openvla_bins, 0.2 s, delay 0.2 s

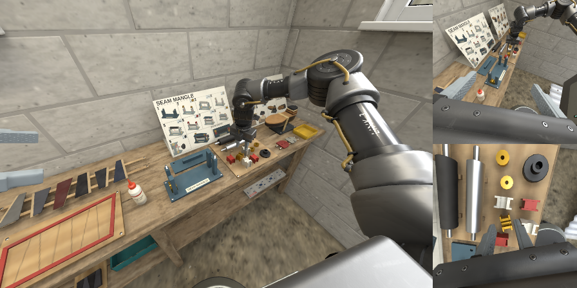R 126 12 713, 9 69 72, 79 39 -47, 35. L -298 17 229, 60 -1 80, 71 48 -52, 110. Base. Head -17 40. Camera 1378, 0 -76 -65

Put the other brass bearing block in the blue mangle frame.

128 140 138 128 128 128 82 128 128 128 128 128 128 255 128 128 128 128 128
